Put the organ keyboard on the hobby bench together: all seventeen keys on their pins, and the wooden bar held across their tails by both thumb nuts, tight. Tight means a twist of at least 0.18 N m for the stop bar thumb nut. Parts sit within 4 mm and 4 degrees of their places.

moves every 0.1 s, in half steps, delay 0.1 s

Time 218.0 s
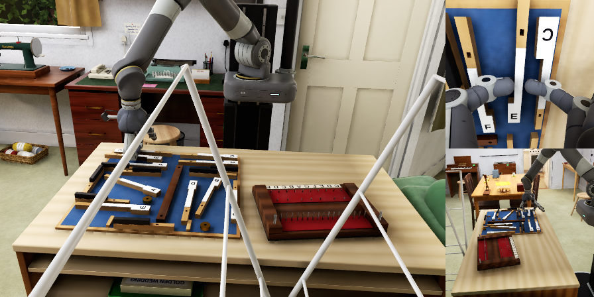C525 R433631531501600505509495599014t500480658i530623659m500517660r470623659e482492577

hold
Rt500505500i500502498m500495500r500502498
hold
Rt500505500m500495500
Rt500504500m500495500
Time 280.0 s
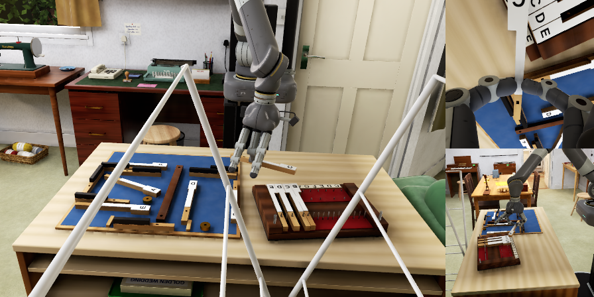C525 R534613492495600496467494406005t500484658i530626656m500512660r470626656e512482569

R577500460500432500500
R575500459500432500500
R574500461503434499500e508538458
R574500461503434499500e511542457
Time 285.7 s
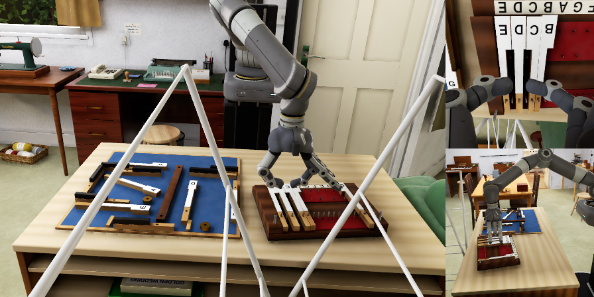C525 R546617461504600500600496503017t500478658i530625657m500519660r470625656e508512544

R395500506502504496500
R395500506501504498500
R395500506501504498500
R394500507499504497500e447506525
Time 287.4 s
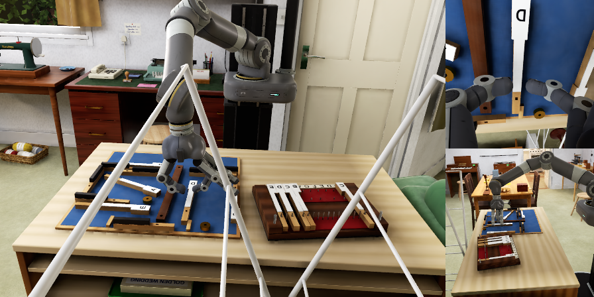C525 R484625465510599500599490495017t500478658i530625657m500519660r470625657e478520557

R501522498
R501520498
R500516500
R499512502
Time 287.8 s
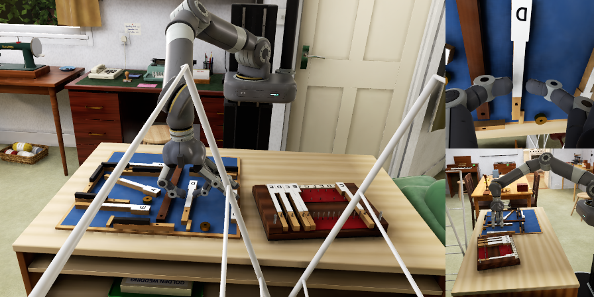C525 R484630465510599500599490495017t500478658i530625657m500519660r470625657e478522556

R499508502
R500504500
R500502500
hold
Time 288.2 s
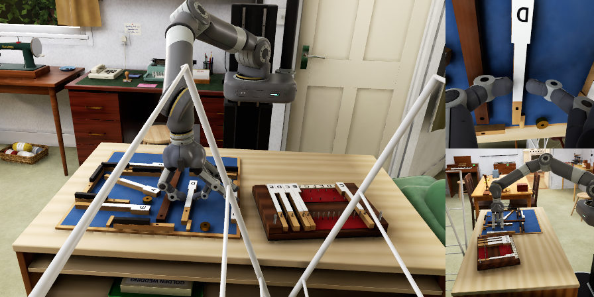C525 R484632465510599500599490495017t500478658i530625657m500519660r470625657e477523556

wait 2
Rt500505500m500494500
hold
Rm500494500
Rt500504499m500494499
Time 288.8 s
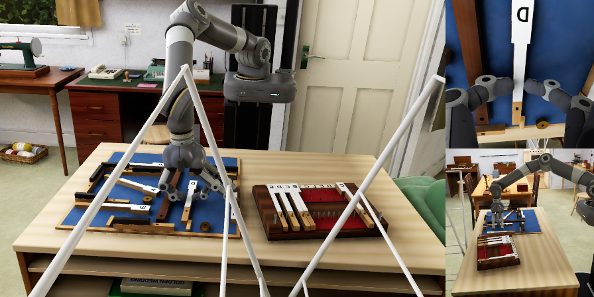C525 R484632465510599500599490495010t500481658i530625657m500515661r470625657e477523556

Rt500500499m500498498r500499501
Rt500502498i500497502m500495497r500497503
R500498500i500495504r500495505
R500494500t500504498i500494505m500493497r500493506
R500486500i500492506r500493506e493500506
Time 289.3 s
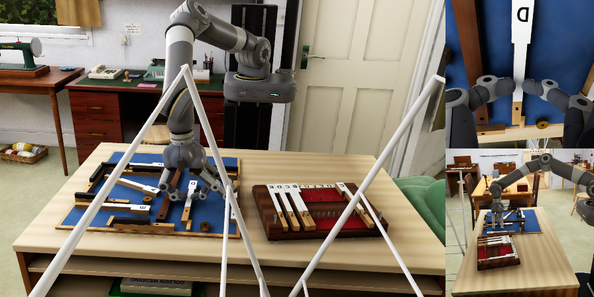C525 R484632465510599500599490495008t500482658i530622659m500513660r470623659e477523556

R500478500t500505497i500492506m500492496r500494505e495494506
R500470500t500506497i500492506m500491495r500495504
R500466500i500492505m500490495r500495504
R500470500501500498500i500492505r500495503
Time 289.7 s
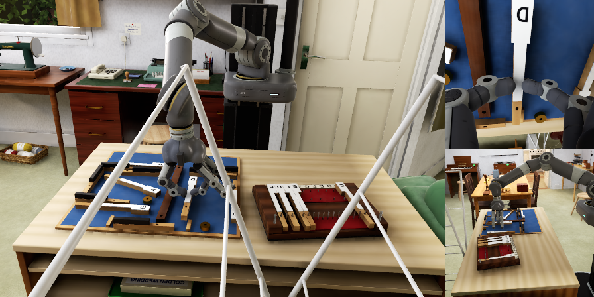C525 R484627465510599499599490495008t500482658i530613666m500513661r470614666e477521557

R499478502i500492505r500496503
R500486500i500492505r500497502
R500492500i500492505r500496503
Ri500494503r500498501
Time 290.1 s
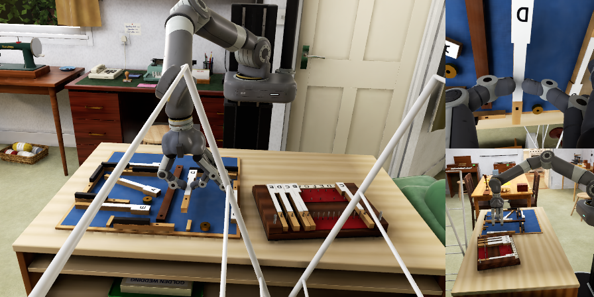C525 R484622465511599500599489495008t500482658i530603672m500513661r470609670e477519558

R500500500
hold
Ri500506497r500503498
Rr500506496
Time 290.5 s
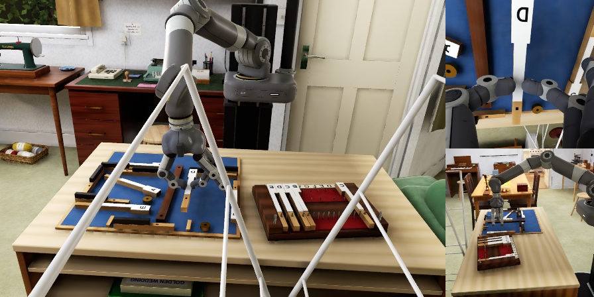C525 R484622465511599500599489495008t500482658i530597675m500513661r470607671e477519558

Ri500506497r500506496
Ri500506496r500505496
Ri500506496r500505497
Ri500506496r500505496
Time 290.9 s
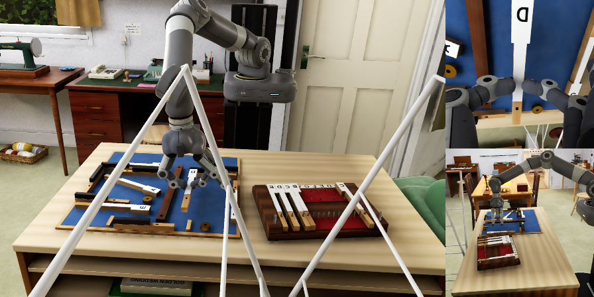C525 R484622465511599500599489495008t500482658i530604672m500513661r470612667e477519558

Ri500506496r500506496
Ri500506496r500505496
hold
hold
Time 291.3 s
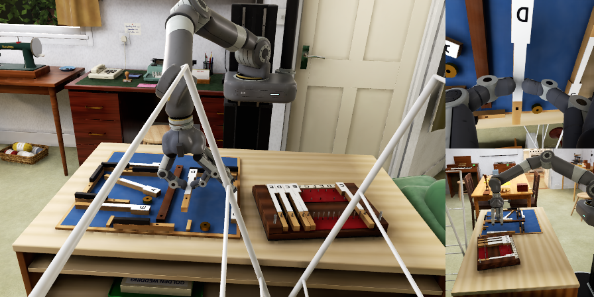C525 R484622465511599500599489495008t500482658i530612667m500513661r470619662e477519558

R504492500i500512490r500507494
R513482499
R533468499i500510492
R555460498499498502500
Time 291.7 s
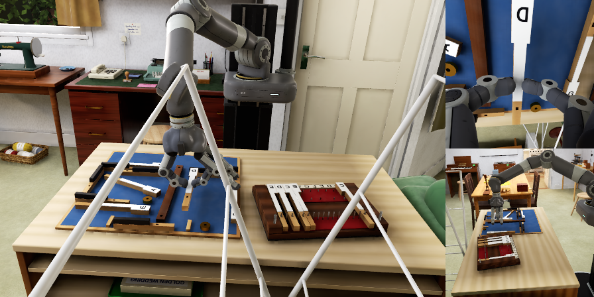C525 R485620465511599500599489495008t500482658i530621659m500513661r470625657e478517558

R579470496499496502500
R596484497501496503500
R600496496502496501500e535488485
R602498497500496500500e532494482
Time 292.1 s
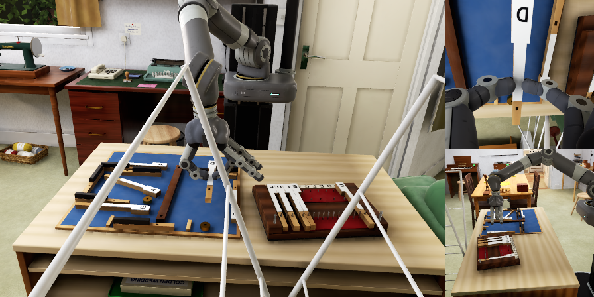C525 R501614464509600500600491497008t500482658i530626656m500513661r470626656e485511557

R602498497500496500500e538494480
R603498495499496502500e543496477
R603500495499496502500
R602500497500494500500
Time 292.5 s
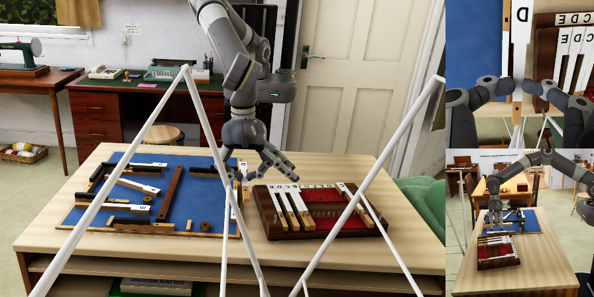C525 R524613463508600500600492500008t500482658i530626656m500513661r470626656e493510552

R602500497500494500500
R603500495
R605500496499496502500
R602500497499496502500e553512473
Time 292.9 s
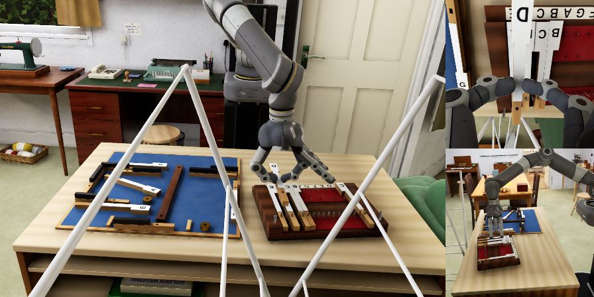C525 R547613462508600500600492504008t500482658i530626656m500513661r470626656e505510547

R602500497500496500500
R600500496500496500500
R601502495499496502500
R598506496499496502500
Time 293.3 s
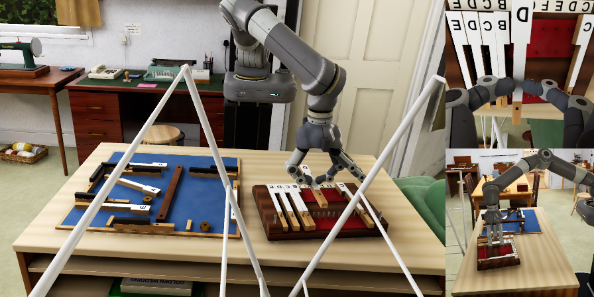C525 R570614461506600501600494507008t500482658i530626656m500513661r470626656e518513541

R582518497500496500500
R562528499500496500500
R538524499
R520516500
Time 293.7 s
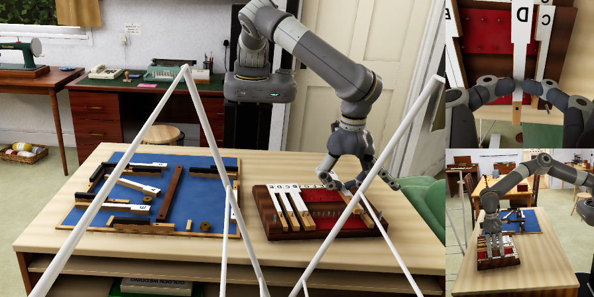C525 R588617461505600501599495510008t500482658i530626656m500513661r470626656e531518537

hold
hold
hold
hold
